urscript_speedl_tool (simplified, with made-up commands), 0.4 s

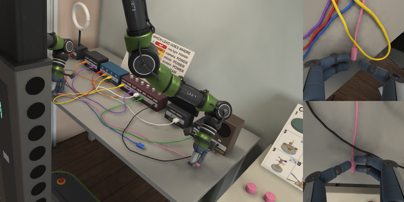R 304 722 805, 0 100 0, 56 0 83, 6, tips 0 -13 128, 12 10 130, -12 11 130. L -335 738 1185, 0 100 0, -12 0 -99, 17, tips 0 18 129, 12 -17 131, -12 -16 130. Base. Camera 742, 9 50 86, 98 -18 0

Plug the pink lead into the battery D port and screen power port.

right: speedl(in_tool([0.000, 0.000, 0.000, 0.00, 0.00, 0.00]), a=5)
right: rq_move(255)
right: set_thumb([0.000, 0.000, 0.000])
right: set_index([0.000, 0.000, 0.000])
right: set_middle([0.000, 0.000, 0.000])
left: speedl(in_tool([0.059, 0.001, 0.001, 0.00, 0.00, 0.00]), a=5)
left: rq_move(219)
left: set_thumb([0.000, 0.000, 0.000])
left: set_index([0.000, 0.000, 0.000])
left: set_middle([0.000, 0.000, 0.000])
set_base([0.000, 0.000, 0.000])
